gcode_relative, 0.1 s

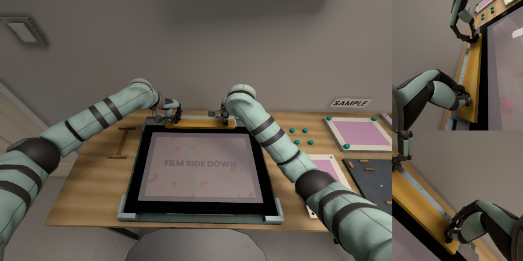R 559 -108 182, 2 0 -100, 100 -1 2, 14, tips 13 25 104, 18 54 105, 3 49 102. L 562 89 169, 0 -2 -100, -69 72 -1, 14, tips 22 -27 104, 15 -57 106, 3 -50 104. Base. Head 0 48. Camera 106 4 676, 62 0 -79, 0 -100 0

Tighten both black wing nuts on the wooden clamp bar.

T1 G91 G1 X-0.3 Y0.1 Z0.2 A0.0 B0.0 C0.0 S38.2
T1 M100 (thumb) -0.1 3.1 -0.7
T1 M100 (middle) 0.2 2.6 0.7
T2 G91 G1 X-0.3 Y0.1 Z0.2 A0.0 B0.0 C0.0 S0.0
T2 M100 (index) 0.5 -1.2 0.6
